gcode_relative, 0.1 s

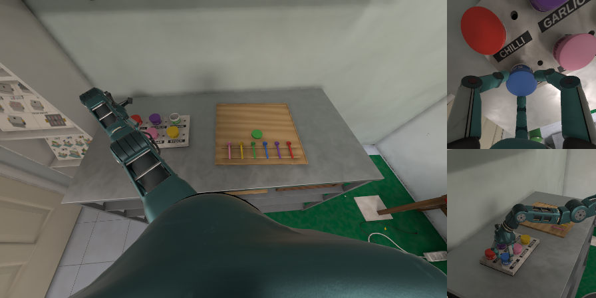R 647 337 77, -1 -1 -100, -94 -34 1, 50, tips 0 -33 152, 29 17 151, -30 17 151. Base. Camera 98 -14 639, 53 -11 -84, -21 -98 0

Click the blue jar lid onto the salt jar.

G91 G1 X-0.2 Y0.1 Z-2.5 A0.0 B0.0 C0.0 S35.4
M100 (thumb) 0.0 -2.0 1.0
M100 (index) 3.4 0.9 1.3
M100 (middle) -2.8 2.4 2.1
